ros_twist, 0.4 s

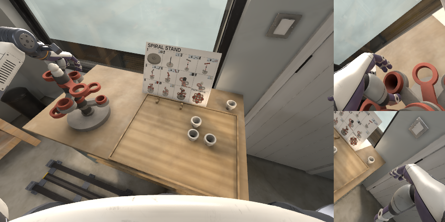R 304 -450 349, 0 0 -100, 100 0 0, 96, tips 15 -12 123, 21 106 124, 4 106 125, -13 107 122, -28 104 102. L 653 458 216, -1 4 -100, -99 14 1, 64, tips 15 -7 124, 24 -87 125, 6 -87 125, -10 -40 64, -21 -39 58. Base. Head 0 52. Camera 125 0 593, 62 0 -79, 0 -100 0

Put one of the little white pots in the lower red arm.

right_twist: {linear: {x: 0.000, y: 0.000, z: 0.000}, angular: {x: 0.00, y: 0.00, z: 0.00}}
right_gripper: {position: 0.096}
right_thumb: {thumb_x: 0.000, thumb_y: 0.000, thumb_z: 0.000}
right_index: {index_x: 0.000, index_y: 0.000, index_z: 0.000}
right_middle: {middle_x: 0.000, middle_y: 0.000, middle_z: 0.000}
right_ring: {ring_x: 0.000, ring_y: 0.000, ring_z: 0.000}
right_little: {little_x: 0.000, little_y: 0.000, little_z: 0.000}
left_twist: {linear: {x: -0.015, y: -0.159, z: 0.040}, angular: {x: 0.04, y: -0.03, z: -0.11}}
left_gripper: {position: 0.064}
left_thumb: {thumb_x: 0.000, thumb_y: 0.000, thumb_z: 0.000}
left_index: {index_x: 0.000, index_y: 0.000, index_z: 0.000}
left_middle: {middle_x: 0.000, middle_y: 0.000, middle_z: 0.000}
left_ring: {ring_x: 0.000, ring_y: 0.000, ring_z: 0.000}
left_little: {little_x: 0.000, little_y: 0.000, little_z: 0.003}
cmd_vel: {linear: {x: 0.000, y: 0.000}, angular: {z: 0.000}}
head: {pan: 0.00, tilt: 0.00}
